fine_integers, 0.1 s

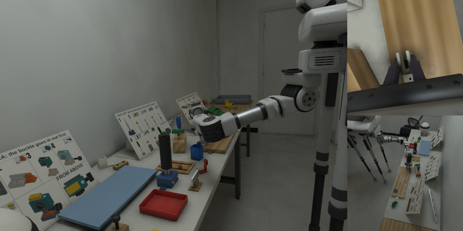R 714 -258 71, 0 -47 -88, -100 -1 0, 24. Base. Camera 332 971 517, 41 -88 -23, -91 -41 -7
71428,-25798,7105,19547,-19435,4893,2432,0,0,0

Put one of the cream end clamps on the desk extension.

71422,-25800,7127,19546,-19434,4893,3832,11,-8,0
